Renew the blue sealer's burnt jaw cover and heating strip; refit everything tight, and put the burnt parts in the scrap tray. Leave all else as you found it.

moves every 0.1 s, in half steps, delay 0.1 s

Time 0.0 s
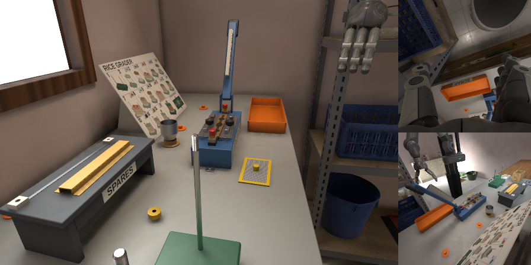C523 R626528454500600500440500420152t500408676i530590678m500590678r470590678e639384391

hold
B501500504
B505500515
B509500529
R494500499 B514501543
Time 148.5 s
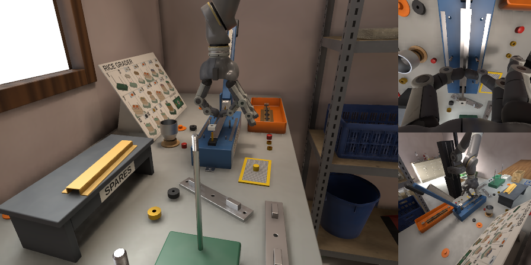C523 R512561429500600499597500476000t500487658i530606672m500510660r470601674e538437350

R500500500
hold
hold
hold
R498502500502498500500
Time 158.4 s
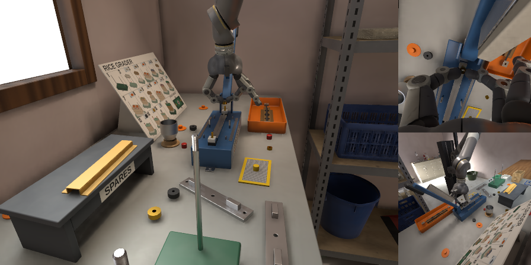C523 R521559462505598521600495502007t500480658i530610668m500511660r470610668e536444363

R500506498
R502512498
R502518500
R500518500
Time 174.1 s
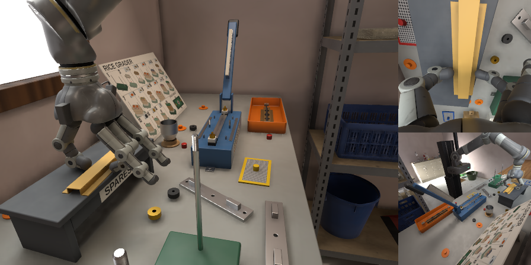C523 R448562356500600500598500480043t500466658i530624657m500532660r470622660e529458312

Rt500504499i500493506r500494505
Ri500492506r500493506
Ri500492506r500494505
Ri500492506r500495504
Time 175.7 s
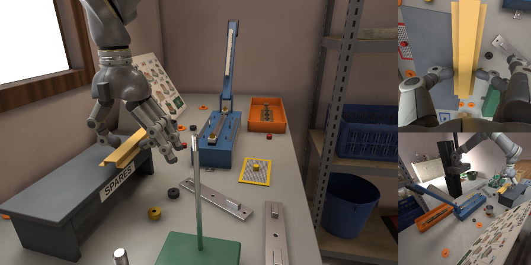C523 R464556374500600500598500479043t500466658i530600674m500533661r470603673e534446317

R571498581
R571498579
R573498580500502500500
R571500579
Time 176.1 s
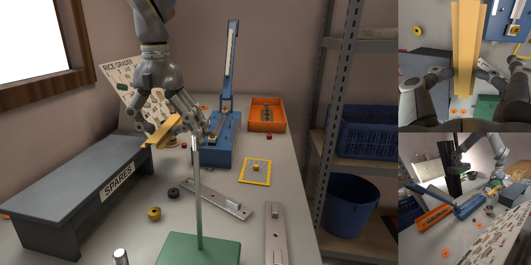C523 R479556392499600500598501478043t500466658i530600674m500533661r470600674e536440325

R571500579
R571502579
R571502579
R571504579500502498500
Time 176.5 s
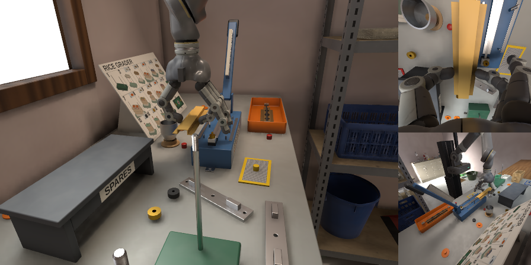C523 R495556410499600500598501478043t500466658i530600674m500533661r470600674e537436336

R571508579
R566512575
R555516563
R538522542
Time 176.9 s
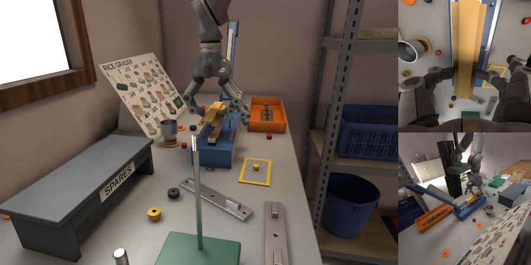C523 R510559426500600500597500478043t500466658i530600674m500533661r470600674e538436348

R517526519
R504522503
hold
R500500500
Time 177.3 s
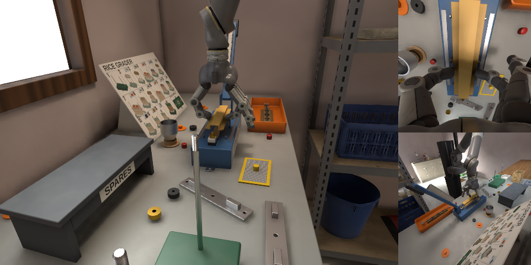C523 R512563429500600500597500478043t500466658i530600674m500533661r470600674e537439351

hold
R500500500
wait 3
R500502500
R500506500
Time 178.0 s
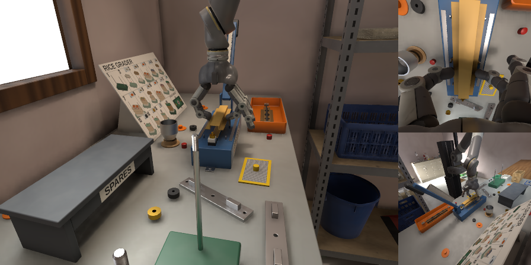C523 R512564429500600500597500477043t500466658i530600674m500533661r470600674e537439351

R500512500500502502500
R500518500
R500520500500500500500
R498518500
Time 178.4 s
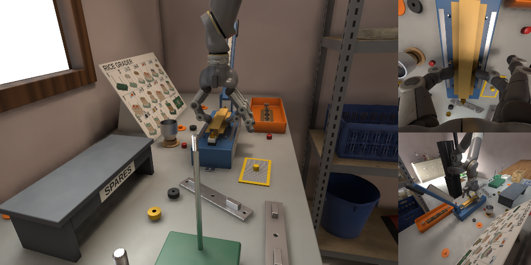C523 R512567429500600500597500477043t500466658i530600674m500533661r470600674e536441352

R498516498
R500514498
R502514500
R500510502
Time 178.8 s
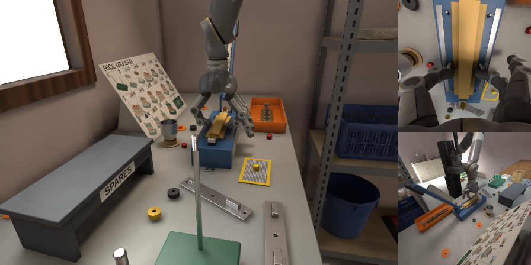C523 R512571429500600500597500477043t500466658i530600674m500533661r470600674e534442353

R500506500
hold
hold
hold
hold
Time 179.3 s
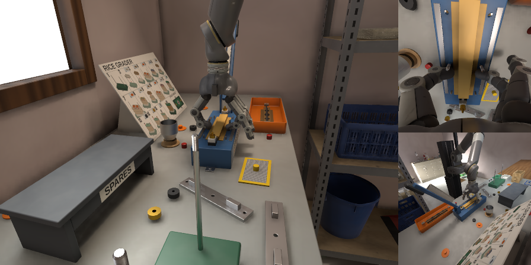C523 R512571429500600500597500477043t500466658i530600674m500532660r470600674e534443353

Rt500502500m500497499
R500498500t500501500m500499500
Rt500498500m500502500
Rt500497500m500503501
Rt500496500i500502499r500502499
Ri500513493m500501500r500513492
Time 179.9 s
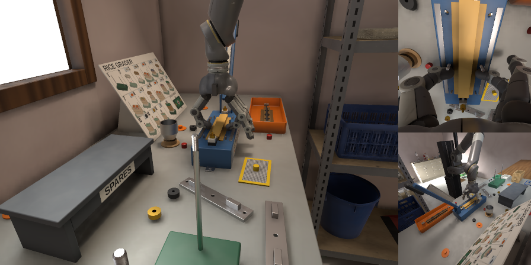C523 R512571429500600500597500477046t500465658i530600674m500534661r470600674e534443353

R500498500t500499500i500516490r500516490
R500496500i500514490r500515490
R500494500i500509492r500511492
R500490500i500512490r500508493
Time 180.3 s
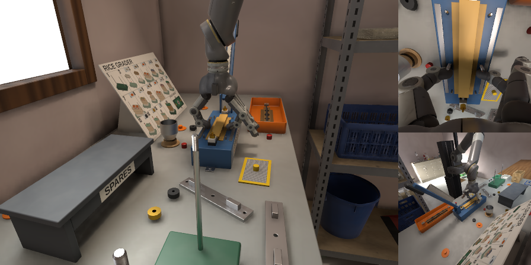C523 R512571429500600500597500477048t500463659i530613667m500535661r470616664e535442353

R502484500r500506495
R502474500i500508493
R501462494500498500500i500505496r500503498
R503450482498494500500i500504496
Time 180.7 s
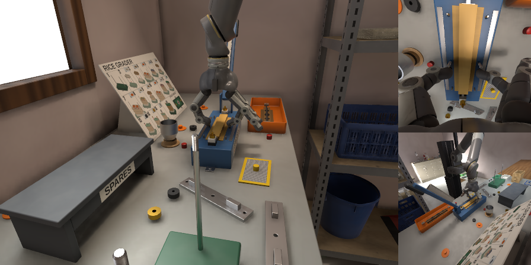C523 R512566429500600500597500477048t500463659i530621660m500535661r470624658e537439351

R507450465498486500500
R510460447496476501500i500502498
R512472433494470501500
R513480429494468499500
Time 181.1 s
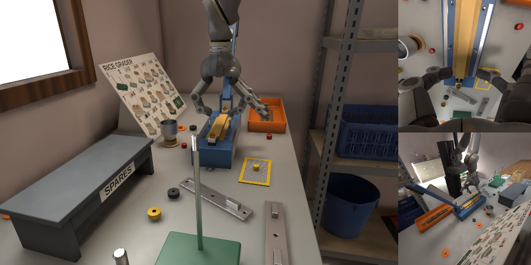C523 R514556419499600498600501491048t500463659i530625657m500535661r470625657e544428345

R515486427494466497500
R515492425492464499500
R515494427492464499500
R513494427492466497500
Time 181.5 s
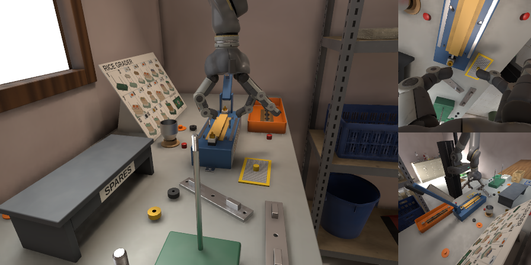C523 R517554403500600493598501518048t500463659i530625657m500535661r470625657e553420339

R513496425492466497500
R513498425492466497500
R513498425494466497500
R513500425494466497500
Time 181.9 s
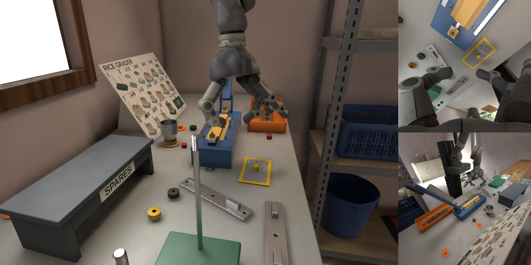C523 R520553386505599489590500543048t500463659i530625657m500535661r470625657e559415334

R515502425495464495500
R515502427495464495500
R513504427495466495500
R513508425495466495500
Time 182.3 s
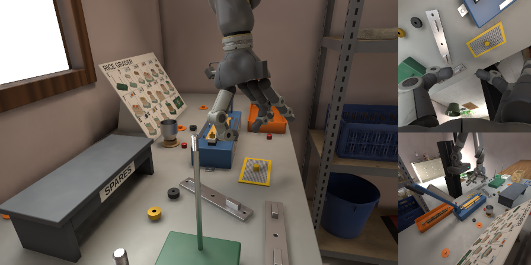C523 R524553369511599488575500566048t500463659i530625657m500535661r470625657e565412330

R513510425495466495500
R513512427495466495500
R513516427495466493500
R513524429495466493500
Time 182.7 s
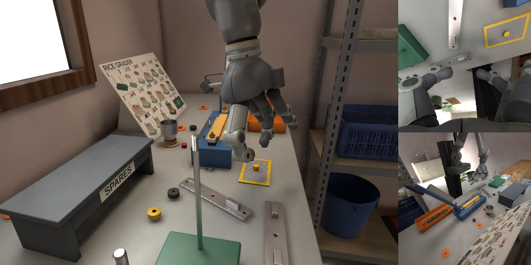C523 R527555353517598489555500584048t500463659i530625657m500535661r470625657e566412325

R512532431497466493500
R512538437497466495500
R510550447497472495500
R506560462499480496500
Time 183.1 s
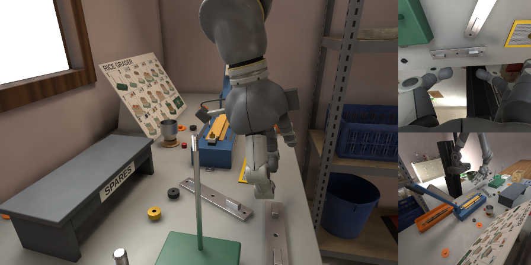C523 R530563338525597492531500595048t500463659i530625657m500535661r470625657e562416318

R503558478498488498500
R501544490
R500526498500500502500
R500510502
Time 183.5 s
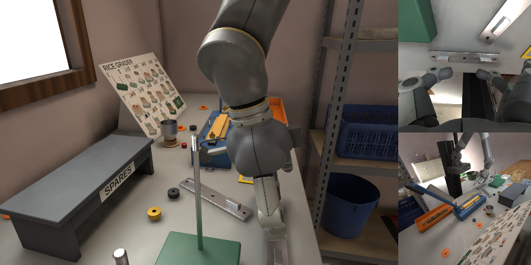C523 R531575334527596494523500597048t500463659i530625657m500535661r470625657e554422316

hold
hold
hold
Rt500494507m500507506
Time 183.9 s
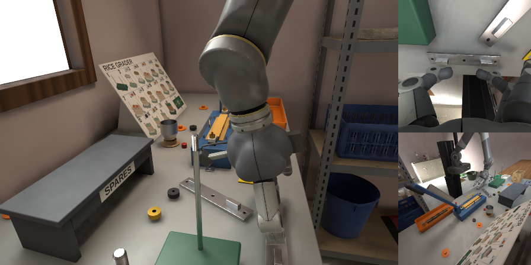C523 R530575334527596494523500597048t500463659i530625657m500535661r470625657e554422316

Rt500479517m500524516
R500500500t500461519m500543518
Rt500453511m500546510
Rt500468503
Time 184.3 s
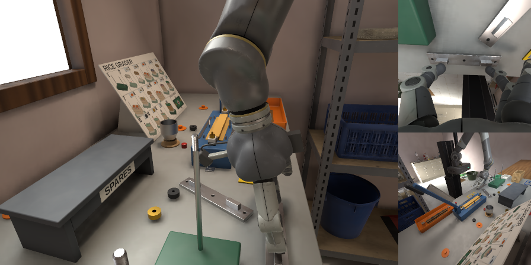C523 R530575334527596494523500597126t500428679i530625657m500577680r470625657e554422316

Rt500480497m500514498
Rm500504499
hold
R500502500
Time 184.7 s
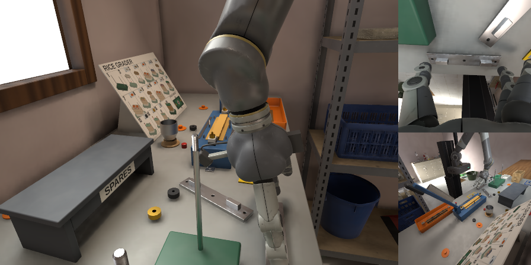C523 R530575334527596494523500597152t500409676i530625657m500590678r470625657e554422316

R500512500
R502520500t500499500
R502520502
R500514502
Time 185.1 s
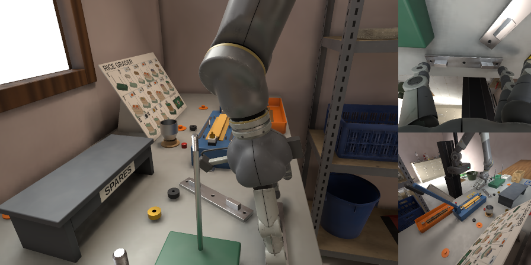C523 R531579334527596494523500597152t500407676i530625657m500590678r470625657e552425316

R500508500
hold
hold
hold
Rt500508500m500491500
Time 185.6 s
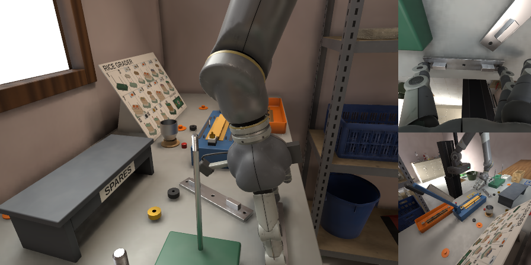C523 R531580334527596494523500597152t500407676i530625657m500590678r470625657e551425316

Rt500512500m500488500
Rt500511500m500489500
Rt500505500m500501500
Rt500501502i500497503m500493503r500498501
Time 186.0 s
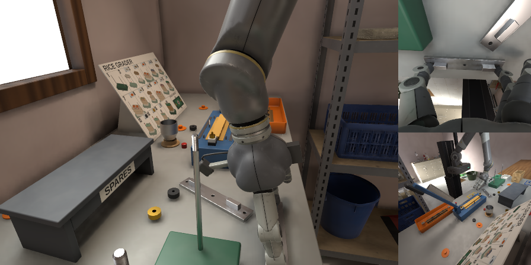C523 R531580334527596494523500597141t500417676i530625657m500582678r470625657e551425316

Rt500506504i500493506m500482505r500494505
Rt500510504i500493506m500476505r500493506
R500500500i500492506m500480504r500492506
Rt500515502i500492506m500480502r500492506
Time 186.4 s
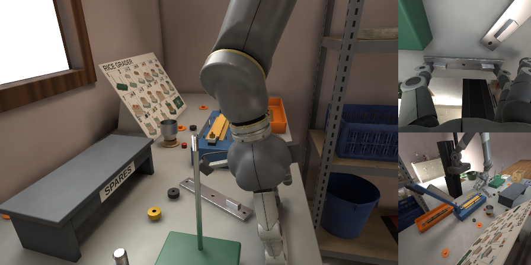C523 R531580334527596494523500597139t500416677i530618663m500578680r470618663e551425316

Ri500492506r500492506
Rt500514503i500492505r500492505
Ri500492505m500479503r500492505
Ri500492505r500492505
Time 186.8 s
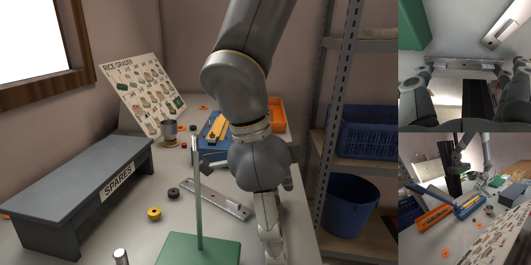C523 R531580334527596494523500597138t500417677i530608670m500578679r470607670e551425316

R500494500i500492505r500492505
R500484500i500493504r500493504
R500468502
R499450508
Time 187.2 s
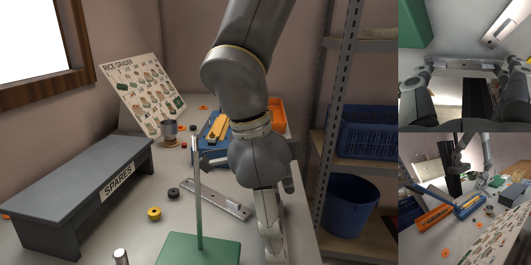C523 R531576334526596494523500597138t500417677i530600675m500578679r470599675e554423316

R495434521
R490424541i500498501r500498500
R485428560
R480440576r500498501
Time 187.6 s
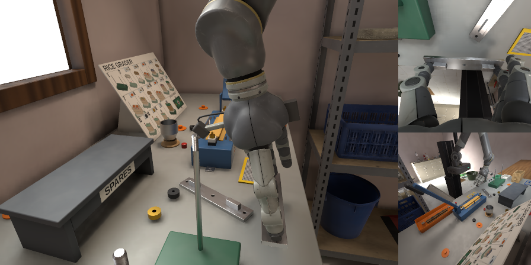C523 R528561343526596494524500597138t500417677i530598675m500578679r470597675e563415321

R477454586r500498501
R476466593
R475476597
R475484597
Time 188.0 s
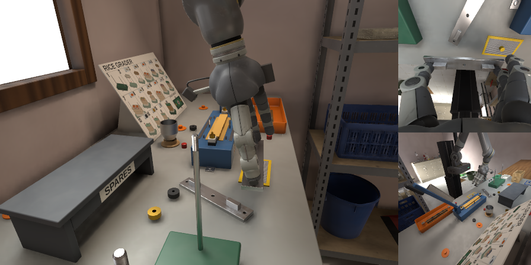C523 R523553363526596493524500597138t500417677i530598676m500578679r470595676e561415329

R475490597
R475494597
R475496599
R475498597
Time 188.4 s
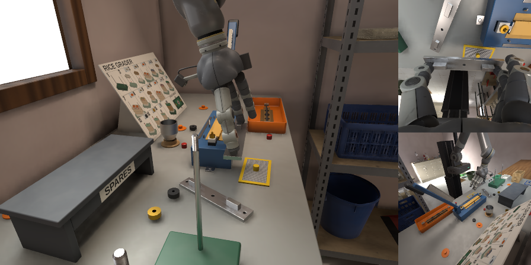C523 R517551385527596493523500597138t500417677i530597676m500578679r470595676e553420338

R475500597
R475502597
R475502599
R475502599
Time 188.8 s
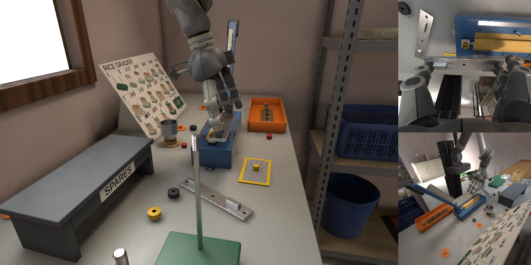C523 R512551407527596493524500597138t500417677i530597676m500578679r470595676e545428350

R475502597
R475504597
R478506590
R481510574
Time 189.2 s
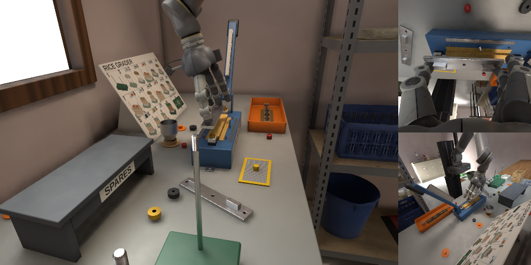C523 R506553428527596493524500597138t500417677i530597676m500578679r470595676e540439364

R486514551
R494520523
R499518504
R500508498
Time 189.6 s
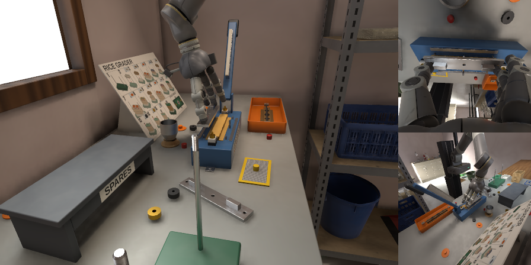C523 R505557435527596493523500597138t500417677i530597676m500578679r470595676e538445369

hold
hold
hold
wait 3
R500502500500500502500
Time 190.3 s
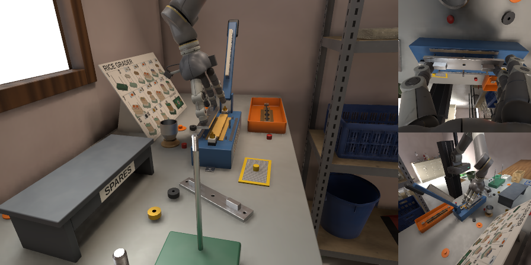C523 R504557435527596494523500597138t500417677i530597676m500578679r470595676e538444369

R502504500
R502508500500500502500
R500510500
R498512500
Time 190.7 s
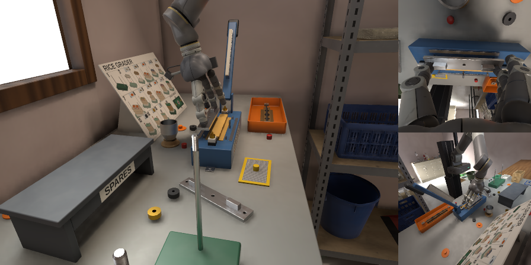C523 R505559435525596493523501597138t500417677i530597676m500578679r470595676e538445369

R498514500
R500512500
R502510500
R502510500
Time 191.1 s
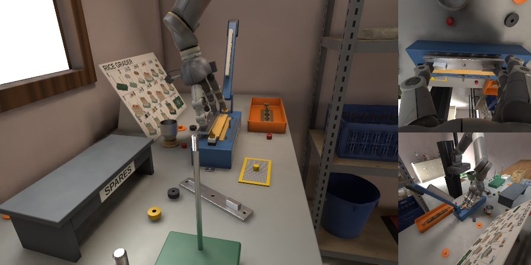C523 R504562435525596493523501597138t500417677i530597676m500578679r470595676e537446370

R500510500
R500510498
R500508498
hold
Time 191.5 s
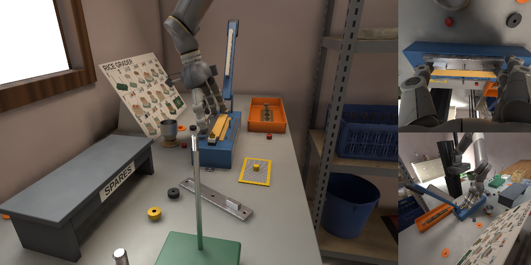C523 R505564435525596493524500597138t500417677i530597676m500578679r470595676e536447370

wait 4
R500500500t500507502m500490502
Rt500501500m500500501
Rt500499500m500502500
Rt500497500m500502500
Rt500495500m500502500
